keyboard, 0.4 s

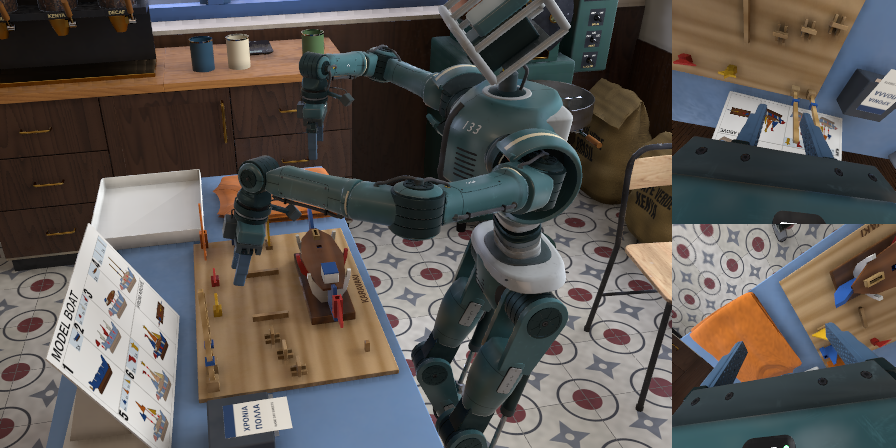R -59 695 1607, -1 100 -1, -11 -1 -99, 110. L -197 729 1083, -26 97 -5, 19 0 -98, 48. Base. Camera 1809, -1 50 87, 100 1 0

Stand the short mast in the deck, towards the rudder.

L> a55 r3 s46 k2 j5
